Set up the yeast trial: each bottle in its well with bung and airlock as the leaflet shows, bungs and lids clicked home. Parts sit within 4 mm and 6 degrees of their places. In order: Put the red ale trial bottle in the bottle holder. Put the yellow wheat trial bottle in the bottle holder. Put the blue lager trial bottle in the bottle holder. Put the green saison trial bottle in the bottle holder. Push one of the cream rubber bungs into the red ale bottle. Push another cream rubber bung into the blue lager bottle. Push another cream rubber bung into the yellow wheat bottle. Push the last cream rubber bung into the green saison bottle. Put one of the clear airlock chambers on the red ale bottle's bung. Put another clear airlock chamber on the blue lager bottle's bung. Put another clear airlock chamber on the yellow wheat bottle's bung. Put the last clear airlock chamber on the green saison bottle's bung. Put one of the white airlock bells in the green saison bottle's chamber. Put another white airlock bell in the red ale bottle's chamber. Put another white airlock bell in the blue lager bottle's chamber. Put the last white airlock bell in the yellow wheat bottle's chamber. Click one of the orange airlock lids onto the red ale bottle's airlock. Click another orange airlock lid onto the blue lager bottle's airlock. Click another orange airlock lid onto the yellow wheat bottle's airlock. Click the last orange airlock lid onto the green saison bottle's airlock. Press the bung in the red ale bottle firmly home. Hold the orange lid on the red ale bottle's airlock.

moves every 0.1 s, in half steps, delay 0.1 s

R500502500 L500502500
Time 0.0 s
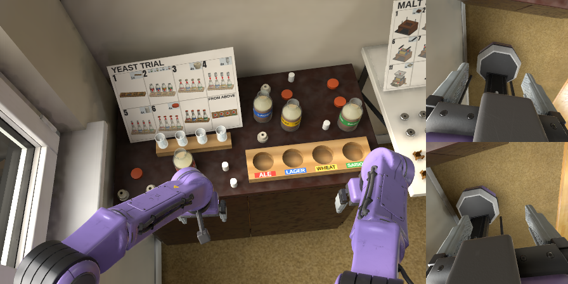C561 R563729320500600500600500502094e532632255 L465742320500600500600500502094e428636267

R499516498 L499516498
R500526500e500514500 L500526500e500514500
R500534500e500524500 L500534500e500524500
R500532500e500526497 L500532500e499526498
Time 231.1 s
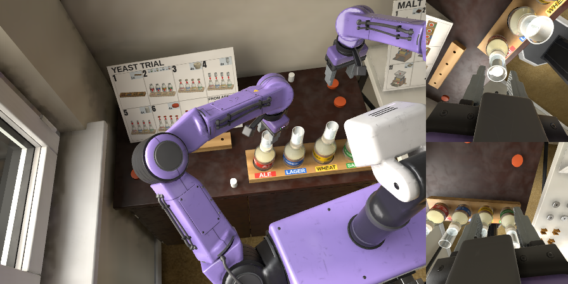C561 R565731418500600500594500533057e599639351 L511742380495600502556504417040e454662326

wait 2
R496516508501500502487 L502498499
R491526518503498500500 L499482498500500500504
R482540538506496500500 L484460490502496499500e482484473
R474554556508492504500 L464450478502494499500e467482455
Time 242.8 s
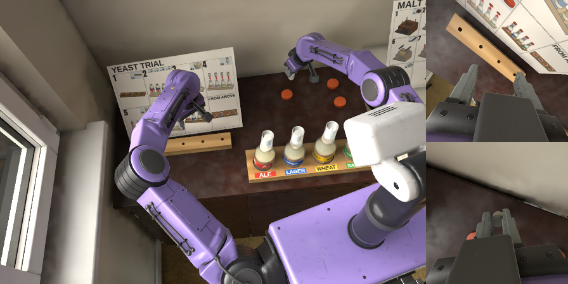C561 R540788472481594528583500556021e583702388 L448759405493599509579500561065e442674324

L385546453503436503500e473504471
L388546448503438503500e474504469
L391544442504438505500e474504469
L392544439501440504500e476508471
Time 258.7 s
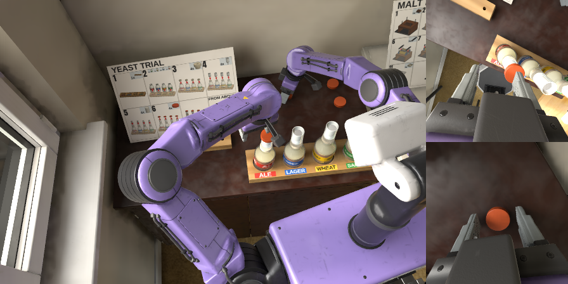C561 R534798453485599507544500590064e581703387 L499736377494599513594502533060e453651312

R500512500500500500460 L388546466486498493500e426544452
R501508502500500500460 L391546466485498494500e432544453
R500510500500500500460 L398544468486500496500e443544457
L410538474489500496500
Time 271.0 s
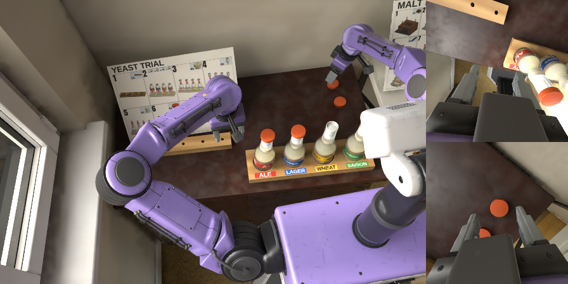C561 R578784461487598512565500576065e607697381 L483745382500600500599500516060e436665317

R500510500
R500510500
R500516500
R500528503
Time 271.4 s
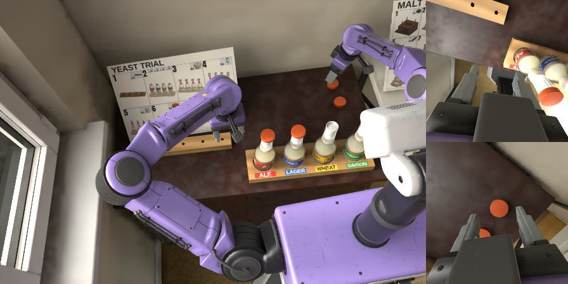C561 R578784461487598511565500576065e607697381 L483745382500600500599500516060e436665317

R500546503
R500560506
R500568506500502500500
R500564506
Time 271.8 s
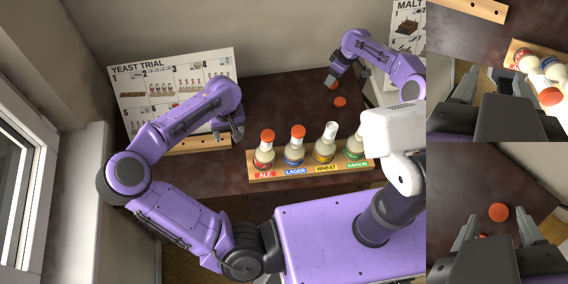C561 R577791462487598511565500576065e605703381 L483745382500600500599500516060e436665317

R500552503
R500538500
hold
hold
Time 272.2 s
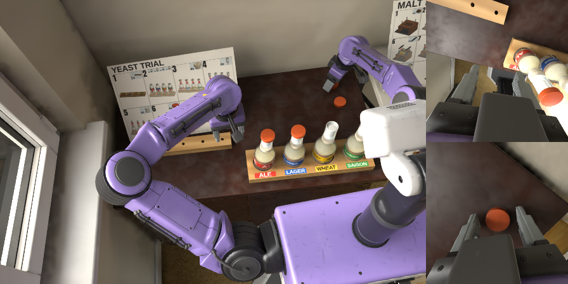C561 R577798462487598511566500576065e603714381 L483745382500600500599500516060e436665317

hold
hold
R500510500500500500460
R500510500500500500460
R500510500500500500460
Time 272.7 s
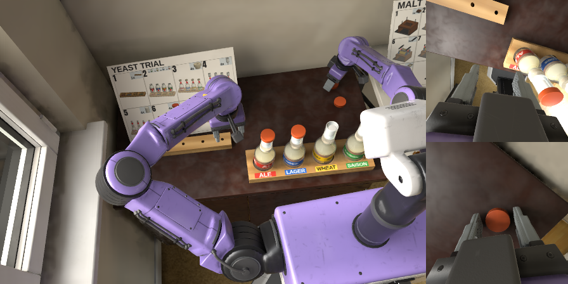C561 R577798463487598511566500576041e603714380 L483745382500600500599500516060e436665317

R500510500500500500490
R500508500500500500490
R500500500500500500490
R500488500
R500478500
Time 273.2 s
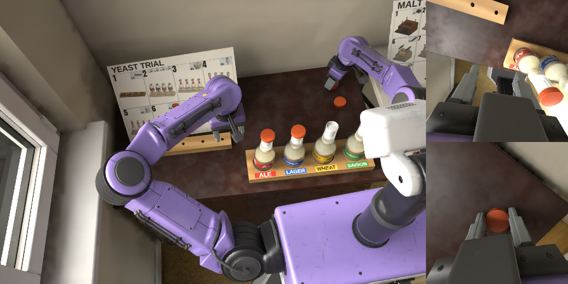C561 R577797463487598511566500576041e603712381 L483745382500600500599500516060e436665317

R500478500
R502488499
hold
hold
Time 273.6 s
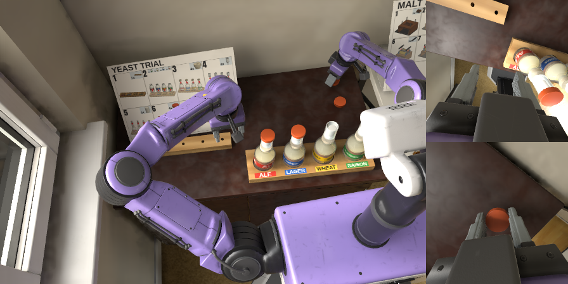C561 R577793463487598512566500576041e604708381 L483745382500600500599500516060e436665317

hold
R496502493500496500500
R493490480500490500500
R488472458500478500500
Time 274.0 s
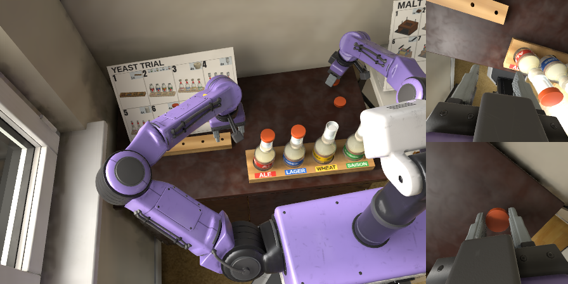C561 R577791461486598511564500577041e605703381 L483745382500600500599500516060e436665317

R482456435499468498500
R477440417499456498500
R473432405497450500500
R473430403498444501500e544400468
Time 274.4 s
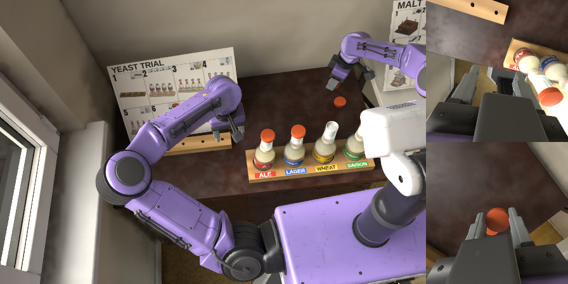C561 R573780448485598508543499590041e611682379 L483745382500600500599500516060e436665318

R472430401497440500500e544412463
R473430403497438500500
R474430401497438500500
R474430401497438500500
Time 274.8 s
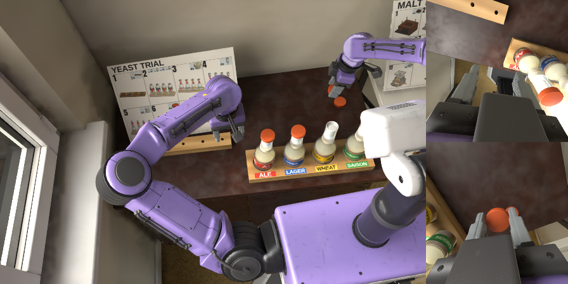C561 R568765430483598502506499600041e618666371 L483745382500600500599500516060e436665318

R473430403497436500500
R473430403497436500500
R474430401497436500500
R476428403499438498500
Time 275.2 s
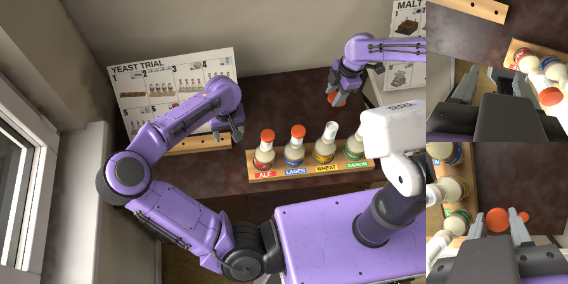C561 R563750412484599495466500594041e625657363 L483745382500600500599500516060e436665317

R476428403499440498500
R474430404498444501500
R474434404497448500500
R478456414497456500500
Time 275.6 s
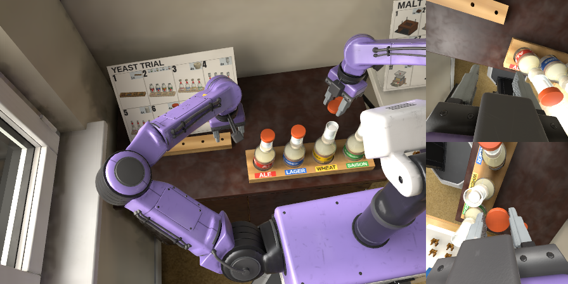C561 R559737396486599490438499579041e628651357 L483745382500600500599500516060e436665317

R482484429497466500500
R488514455
R495532481500492500500
R499530496500498500500
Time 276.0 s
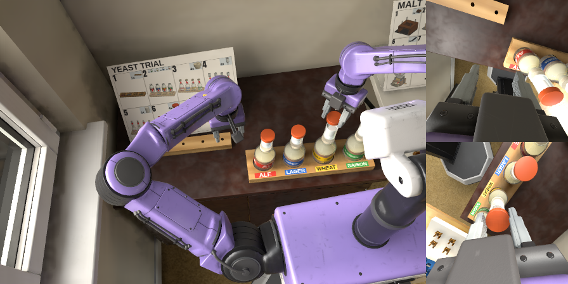C561 R556733384489598487425500566041e630648353 L483745382500600500599500516060e436665317

hold
R500512500
R500510500
hold
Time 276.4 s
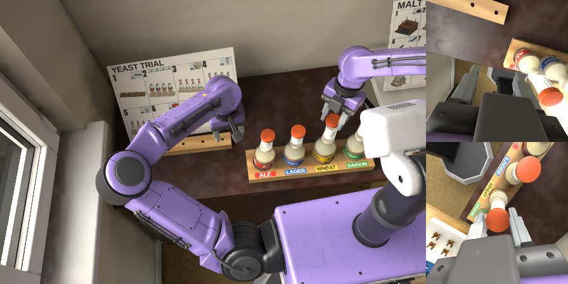C561 R556735384489598487424500565041e630649354 L483745382500600500599500516060e436665317

hold
R501520502
R503530500
R503540500
R503544500
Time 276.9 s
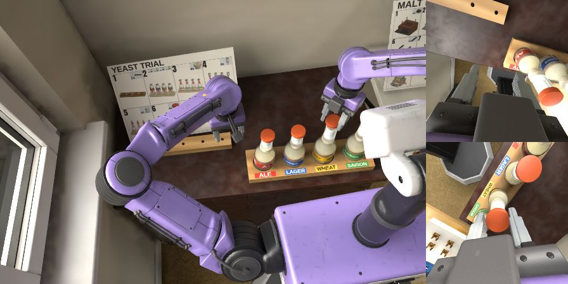C561 R556737384489598487424500565041e629649355 L483745382500600500599500516060e436665317

R503542500
R503536500
R500530500
R500528500
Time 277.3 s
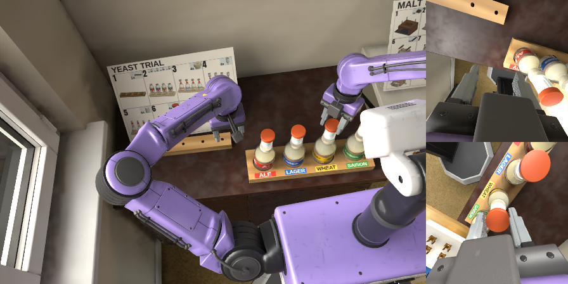C561 R557743384489598487424500565041e628651357 L483745382500600500599500516060e436665317

R500524500
hold
hold
hold
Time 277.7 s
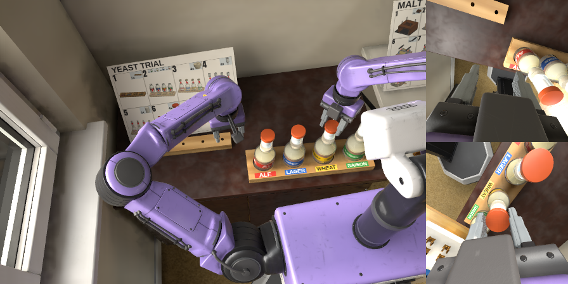C561 R557744384489599487424500565041e628651357 L483745382500600500599500516060e436665318

hold
R500516500
R500512500
R500506500
R500502500
hold
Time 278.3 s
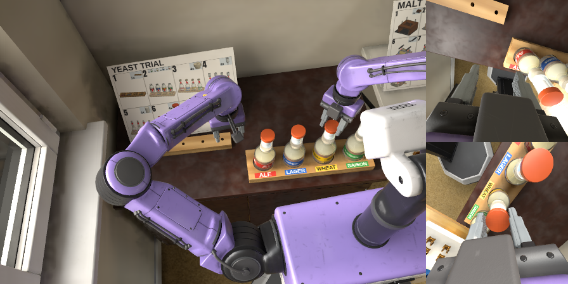C561 R557744384489599487424500565041e628651357 L483745382500600500599500516060e436665317

hold
hold
hold
R500514500e505506506
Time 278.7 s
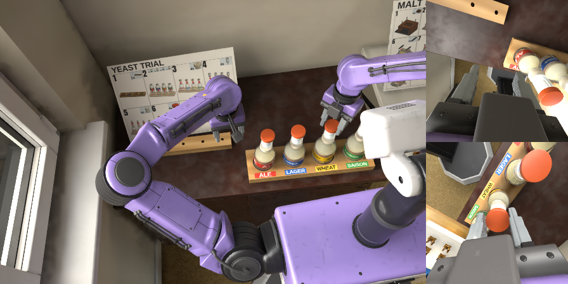C561 R557743384489598487424500565041e628651357 L483745382500600500599500516060e436665317

R500518500500500500520
hold
hold
hold
